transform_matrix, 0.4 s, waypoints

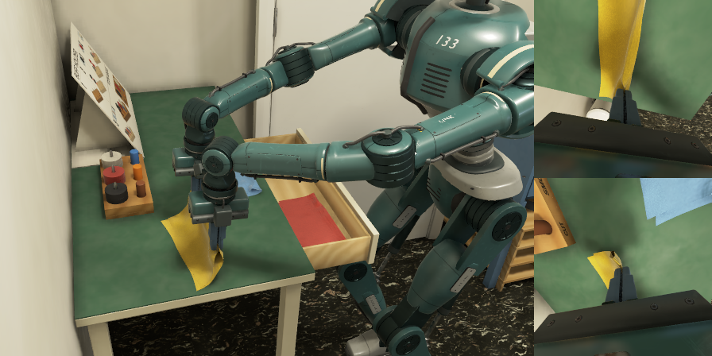R 619 -51 853, 6 0 -100, -100 1 -6, 2. L 615 119 852, 6 -1 -100, -100 1 -6, 2. Base. Camera 798 952 1583, -27 -79 -55, -95 30 4
right matrix: -0.008 -0.998 0.064 0.619 -1.000 0.008 0.000 -0.051 -0.001 -0.064 -0.998 0.853; gripper: 0.002
left matrix: -0.005 -0.998 0.057 0.615 -1.000 0.005 -0.006 0.119 0.006 -0.057 -0.998 0.852; gripper: 0.002
base: 0.000 0.000 0.000

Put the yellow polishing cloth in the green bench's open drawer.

right matrix: -0.008 -0.998 0.058 0.574 -1.000 0.008 -0.011 -0.065 0.011 -0.058 -0.998 0.912; gripper: 0.000
left matrix: -0.001 -0.998 0.060 0.569 -1.000 0.002 0.006 0.106 -0.006 -0.060 -0.998 0.910; gripper: 0.000
